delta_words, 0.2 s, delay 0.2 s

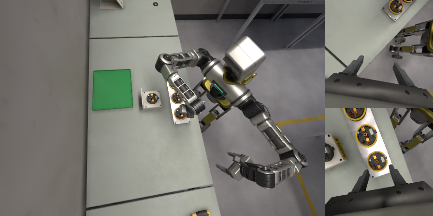R 231 836 293, 1 97 23, 100 0 -2, 56. L 404 776 12, -27 91 32, 77 0 64, 84. Base. Camera 953, 10 93 34, 99 -10 0

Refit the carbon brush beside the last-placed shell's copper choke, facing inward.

R right 5 up 19 away 45 tipaway 7 cw 27 tipright 2 open 37 L right 0 B500500500
